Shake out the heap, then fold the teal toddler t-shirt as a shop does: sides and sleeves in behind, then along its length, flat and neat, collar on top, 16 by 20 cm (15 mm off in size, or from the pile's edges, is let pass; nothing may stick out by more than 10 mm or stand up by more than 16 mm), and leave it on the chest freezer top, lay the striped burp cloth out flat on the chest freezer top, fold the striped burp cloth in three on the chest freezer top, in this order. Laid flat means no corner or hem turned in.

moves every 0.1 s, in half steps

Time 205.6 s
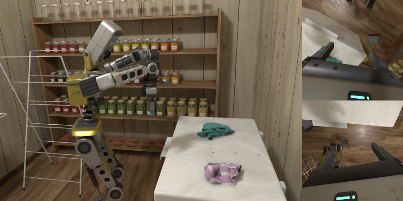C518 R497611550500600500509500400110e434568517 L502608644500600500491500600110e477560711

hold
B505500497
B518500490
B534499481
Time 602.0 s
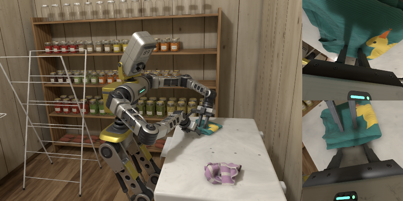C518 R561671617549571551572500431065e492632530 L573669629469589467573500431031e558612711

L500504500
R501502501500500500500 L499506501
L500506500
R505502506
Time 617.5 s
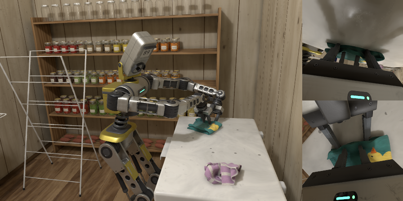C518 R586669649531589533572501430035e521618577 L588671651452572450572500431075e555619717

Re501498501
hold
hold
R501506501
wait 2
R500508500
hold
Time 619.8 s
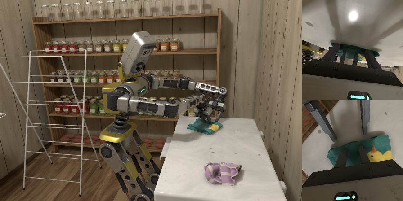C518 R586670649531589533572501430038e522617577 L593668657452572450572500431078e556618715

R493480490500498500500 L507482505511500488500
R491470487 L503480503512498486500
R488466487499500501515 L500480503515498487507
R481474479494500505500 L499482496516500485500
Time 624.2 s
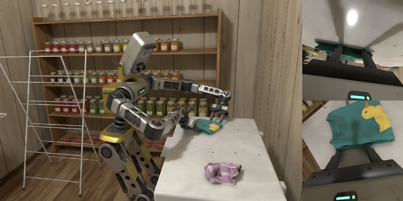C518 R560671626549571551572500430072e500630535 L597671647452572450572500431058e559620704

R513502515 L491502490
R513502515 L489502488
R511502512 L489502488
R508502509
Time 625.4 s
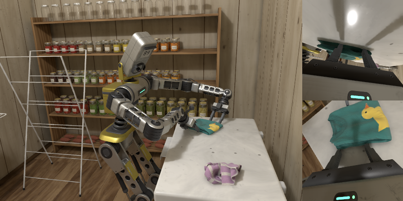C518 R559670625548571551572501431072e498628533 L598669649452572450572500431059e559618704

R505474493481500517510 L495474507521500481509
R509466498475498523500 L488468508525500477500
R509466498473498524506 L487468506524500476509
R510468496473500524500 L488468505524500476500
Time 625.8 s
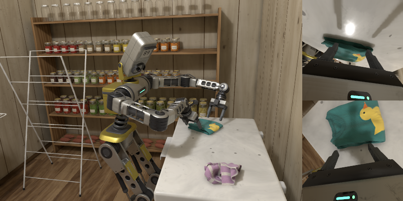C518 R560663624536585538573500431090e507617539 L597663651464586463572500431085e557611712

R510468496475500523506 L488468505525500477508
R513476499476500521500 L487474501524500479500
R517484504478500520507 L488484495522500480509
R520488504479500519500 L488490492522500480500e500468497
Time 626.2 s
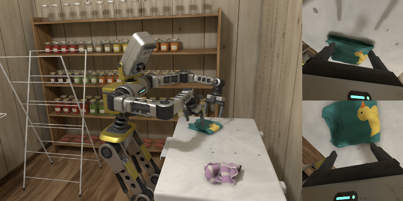C518 R563658623523594524572500431103e514608549 L594658651478595477572500431102e556605716

R520488504481500520507 L486488491522500480508e502470493
R520488504479502519500 L486486491522500480500
R520490504481500517500 L488490492519500483500
R511494503488500511500 L493494495512500489500
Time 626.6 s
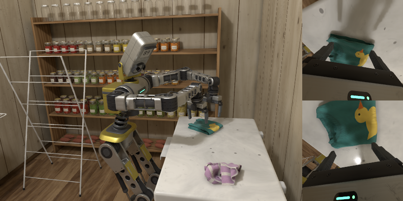C518 R567655624507599508572501431110e520603562 L591655649494600494572500431110e557599714

R504498502
hold
hold
R504510502500500500473 L500510494500502500474
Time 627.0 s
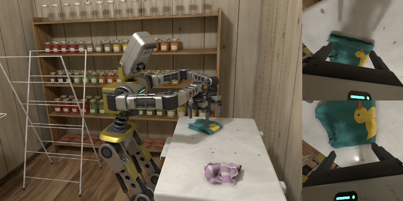C518 R568655625506600506572501431110e520603564 L591655649496600496572500431110e557599713

R507520505500500500460 L500520492500502500460
R508524506499500499465 L502524490500500500460
R508522509499500499460 L503522489500500500460
R508522509 L502522487
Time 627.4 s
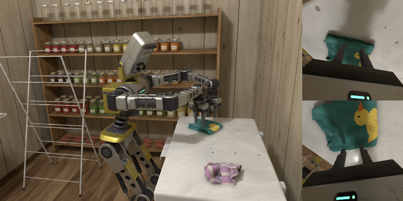C518 R569659626506600506572500431030e521605567 L592659647496600496572500431031e558601711

R508524506501500499489 L502524490500500500488
R507520505 L502520493
R507514505500500500490 L500514494499500499490
R505512506 L500512494
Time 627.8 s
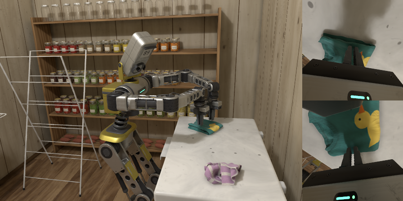C518 R571663627506600506572500431009e521607568 L592663645496600496572500431008e558602710

R504514504e502498509 L502514496
R501516501e501494501 L501516499
R500516500500500500497e499502501 L500518500
R497518500 L501520501
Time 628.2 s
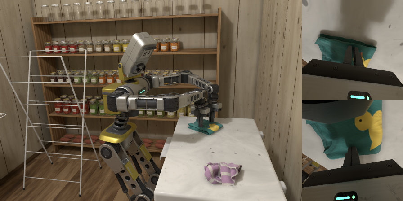C518 R571667628506600506572500431001e521607569 L592667645496600496572500431007e559604709

R499518499500500500521 L501518501500500500514
R499514499 L500514500
hold
hold
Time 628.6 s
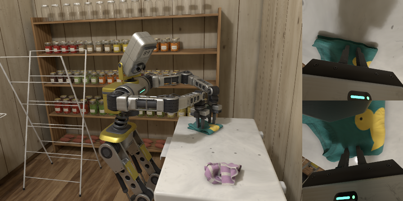C518 R571669627506600506572500431022e521609569 L592670645496600496572500431021e559605709

R500500500500500500515 L500500500500500500513
hold
R500500500500500500515 L500500500500500500513
hold
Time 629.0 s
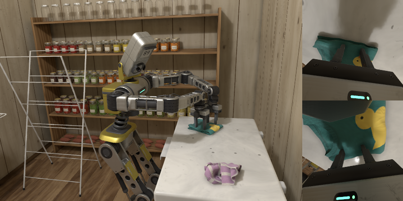C518 R571669627506600506572500431050e521609569 L592670645496600496572500431046e559605709

R500500500500500500514 L500500500500500500514
hold
R501500499500500500515 L500500500500500500513
hold
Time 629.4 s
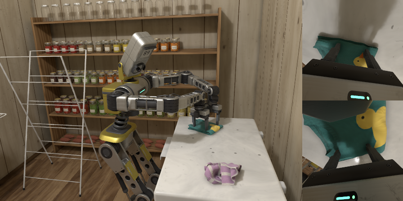C518 R571669627506600506572500431081e521609569 L592669645496600496572500431074e559605709

R500500500500500500515 L501500501500500500513
hold
R500500500500500500514 L500500500500500500513
hold
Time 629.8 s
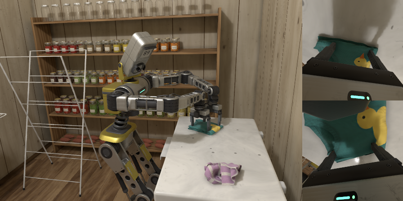C518 R571669627506600506572500431109e521609569 L592669645496600496572500431099e559605709

hold
R500490500 L500490500
R499480499 L500478500
R499474499 L501472501
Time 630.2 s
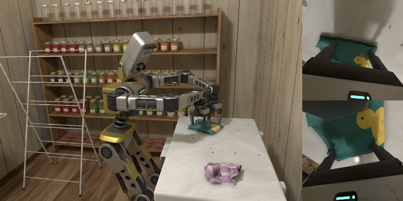C518 R571666627506600506572500431110e521607569 L592666645496600496572500431100e559604709

R497472497 L501472501500500500505
R492466494 L498466507
R488462489 L494460514500500500505
R486460488 L492460518
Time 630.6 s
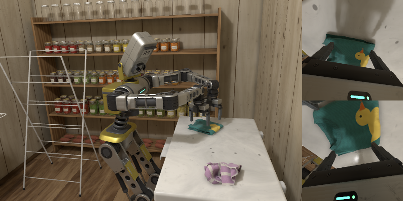C518 R569659626506600506572500431110e521604566 L591659647496600496572500431110e558601711

R488462489 L493464517
R492476494 L495476510
hold
L501500501
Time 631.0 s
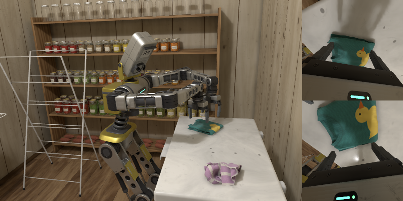C518 R568655625506600506572500431110e520601564 L591655649496600496572500431110e557599714

hold
R497498497499502499484 L499498501501500499484
R494480487499512496500 L493476498498496491500
R490460474500524492479 L487454498494494484483
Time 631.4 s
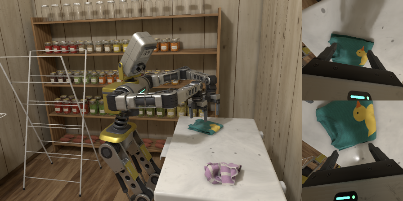C518 R567653624508600505570499428094e520600563 L590653649499600495573498431094e556599715

R486448467500528492500 L483442496491492481500e483472532
R483448467499530490483 L483442496491492481483
R485450468499530490500 L485442498492492483500
R486452467500530492500 L483444496492490483497
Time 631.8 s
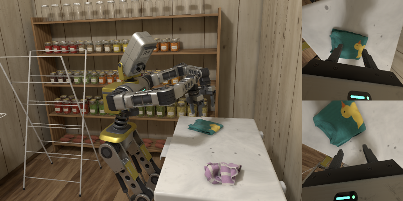C518 R564641616517599502550493414060e516593555 L586639648515598489575481437057e553593721

R482462457502530493500 L482458489492490485500
R479474446503530492495 L480476483492492491497
R478482439506530492500 L480484481493492495500
R478480439506532492497 L480484481493492495497
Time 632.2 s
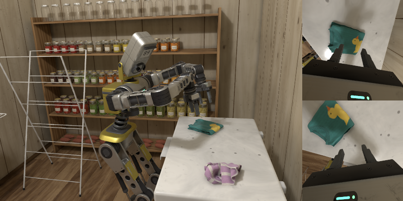C518 R560636606523597501532494405055e509590544 L583634645522596485578474443054e552591722

R478480439505532493500 L478484479493492493500
R478480442505530493497 L478484479493492493500
R479480441505530493500 L478484479492492494500
R478480439505532493497 L480482481493492495495
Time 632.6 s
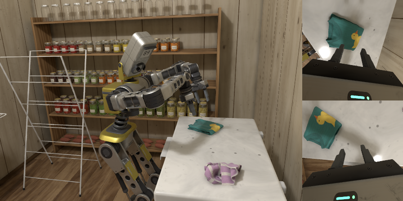C518 R554631592529596498506497400046e501588534 L578630640528594481580466450046e552589722

R478480439505532493500 L478482482493490495500
R478482439506530492497 L478484482492490494497
R478482439506530492500 L480484481492492494500
R476480441505532493497 L480484481492492494497
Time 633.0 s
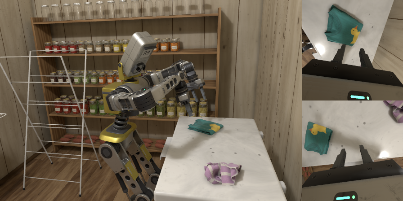C518 R550628580534594496485501401043e490588525 L574627637533592478581461457043e552588720

R476478441505532493500 L478484479493492493500
R479482444505528493500 L481484482495492494500
R486490464504518496500 L488490489
L495496497497498500500e497490500
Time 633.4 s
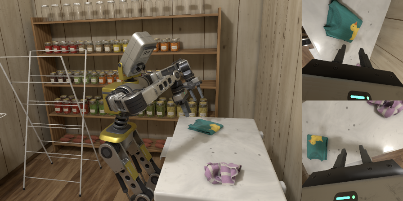C518 R545624569537593492466506406040e481589519 L570624633538590477582456463040e552585718

R500500500
L501502501500500500500
B499500499
L500500500 B492500492
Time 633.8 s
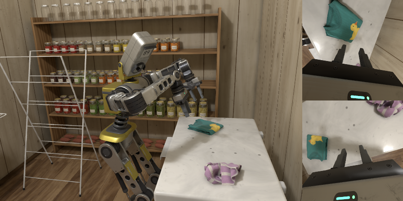C518 R545624569537593492466506406040e480589519 L570624633538589476582456463040e552584718

B478500480
L496496498 B462501466
R494496500499500499500 B450502455
B443503449
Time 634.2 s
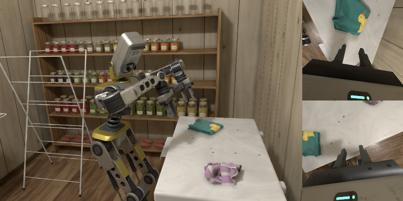C518 R521624567536593488456505410040e457589523 L552624628535590472577456454040e546584714

L500500500 B443503448
R499500501 B449502453
B459501462
B473501475
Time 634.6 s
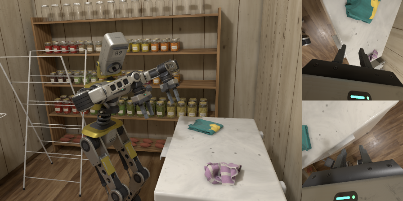C518 R492624567534593483445505417040e420588533 L531623624531589468571456445040e535584710

L503502500 B489501488
R506502500 L504502502 B499500493
B502500488
B501500477
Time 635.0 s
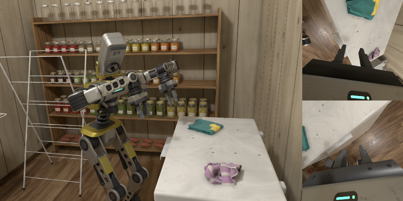C518 R489624566533593482442505419040e414588535 L529624621530589467569456442040e535584708

R497498500 B500500467
L499500499 B500500457
B500500449
R499500499 B499500441
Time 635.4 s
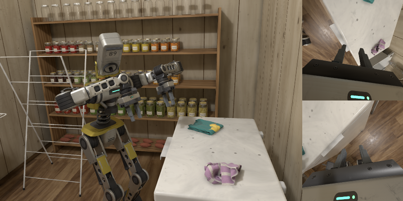C518 R478624559531593479433505426040e399588537 L524624609526589464562456435040e540584694

B499500435
L499500499 B500500429
B500500425
B500500421
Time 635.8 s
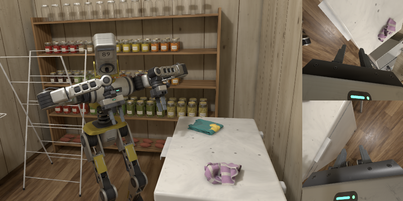C518 R453624548525593472418505443040e374588544 L510624586517590459545456422040e545584669

R497500500 B500500419
B500500418
R500500500 B500500418
B500500419
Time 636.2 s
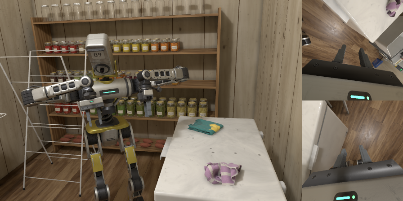C518 R428624544519593467408505462040e348589559 L492624569508590456527456415040e543584638

B500500422
B500500426
B500500430
B500500436
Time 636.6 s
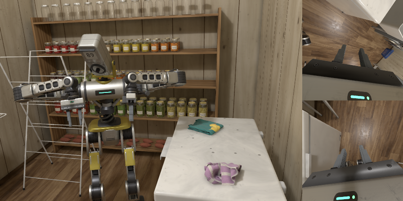C518 R400624546510593464401505486040e327589578 L468624554497590456505456410040e536584612

B500500444
B500500452
R503500500 L503500500 B500500460
B500500469
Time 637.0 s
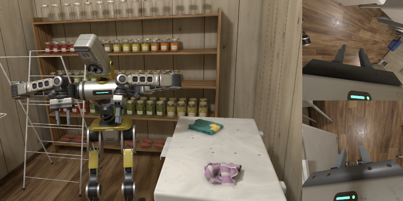C518 R385624550505593463400505500040e317589593 L454624549491589456493456411040e528584596

B500500479
B500500489
R501500499 L501500501 B503500496
B511500500
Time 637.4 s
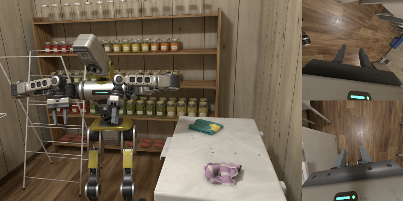C518 R382624551504593462400505503040e314588597 L451624548489589457490456411040e525584591

B523500501
B536500500
B547500499
L500502497 B555500500
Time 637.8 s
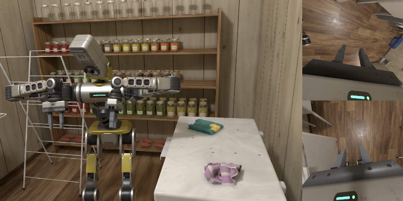C518 R381624534504593462400505503040e314588583 L450624531489589456490456411040e525584577

B561500500
B564500500
B566500500
B565500500
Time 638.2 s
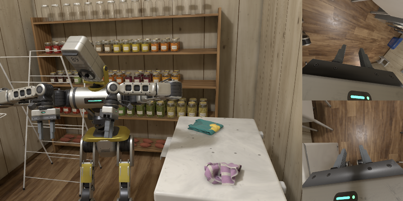C518 R380624507504593463400505503040e313588556 L449624504489589457491456411040e524584550

B562500500
B555500499
B547500500
B537500500
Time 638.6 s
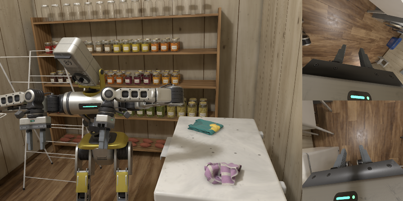C518 R379624484504593463400505503040e312588532 L448624481489590457490456411040e523584526

B526500500
B514500500
B505500502
B501500507
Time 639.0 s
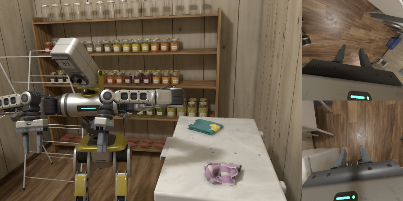C518 R379624478504593463400505503040e311588524 L448624475489590457491456411040e523584519

B501500514
B502500522
R501500499 L501500499 B504500530
B506500538
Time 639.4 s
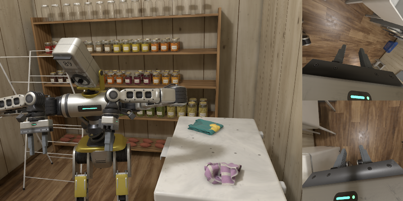C518 R388624475507593463400505495040e315588517 L456624477493589456497456410040e527584525

B507500545
R501500499 B507500552
L501500501 B507500558
R501500501 B508501563
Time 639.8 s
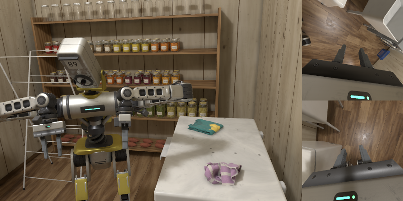C518 R406624468512593464402505479040e327588499 L473624481500589455512456411040e535584539

B509501568
B509501572
B510500576
R501500501 L501500501 B510500580
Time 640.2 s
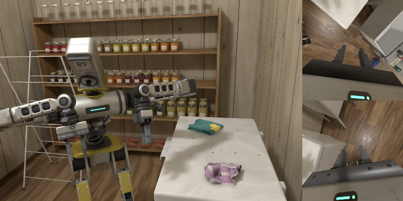C518 R432624464520593468409505459040e348588478 L495624492509589456531456416040e542585560

B511501583
B511501584
B511501584
B510501585
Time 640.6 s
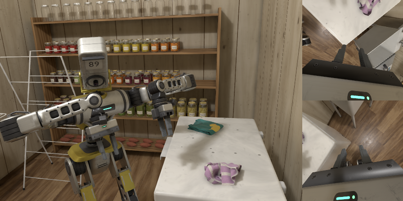C518 R463624467527593474422505437040e377588459 L516624509520589460551456426040e545585587

B511501585
B511501583
B510501581
B510501578
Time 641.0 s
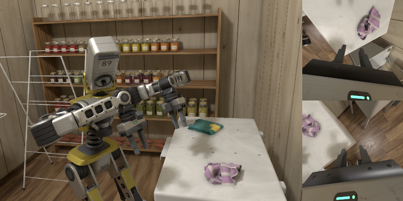C518 R491624477533593481440505420040e410588448 L533624531529589466567456441040e542585614

B510500575
B509500571
B508501567
B508501561
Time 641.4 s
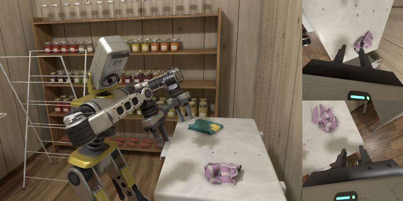C518 R512624490536593488458505410040e440588446 L542624552535589473578456456040e533585635

L500500500 B507500555
R500500497 B506500549
B505500543
B505500535
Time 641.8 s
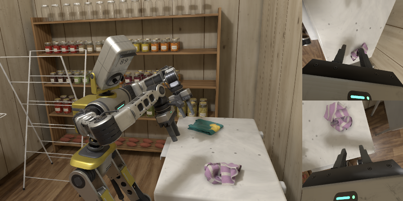C518 R525624501537593494471505404040e461588448 L545624567539589478583456467040e524585649

B504500527
R499500499 L500500497 B503500520
B501500512
R499500499 L499500499 B502500505
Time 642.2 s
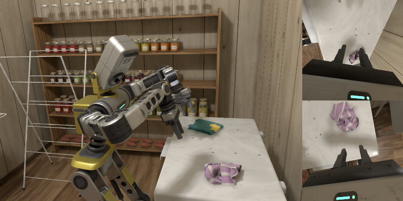C518 R529624506537593496476505403040e470588449 L546624572540589480585456472040e520585654

B508500501
B517500500
B519500500
B512500500
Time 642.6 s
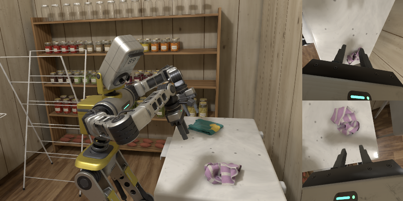C518 R535624504537593496476505403040e475588448 L553624570540590480585456472040e525584653

hold
hold
hold
hold
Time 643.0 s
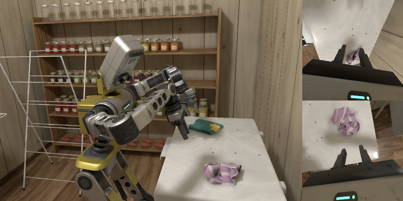C518 R535624504537593496476505403040e476588448 L552624570540589480585456472040e526584653

hold
hold
R508506503506512497500
R518514508512524495500
R522518510513530494500
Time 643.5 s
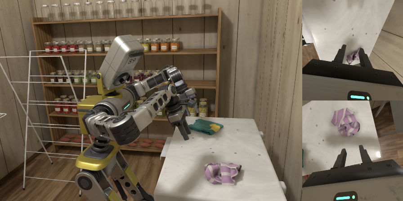C518 R536625505539592496468510406040e477589448 L552624570540589480585456472040e526584653

R522518510513530494500
R521516508512528492500
R521516508512528492500
R521516508513530494500
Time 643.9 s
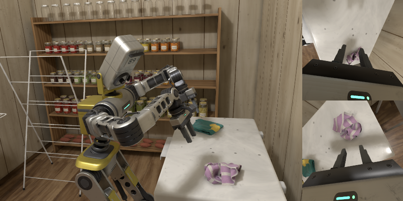C518 R540628506542591496451518415040e479591449 L552624570540589480585456472040e526584653

R522516507513530494497
R522516507513530494500
R521516508513528494500
R521516508512528492500
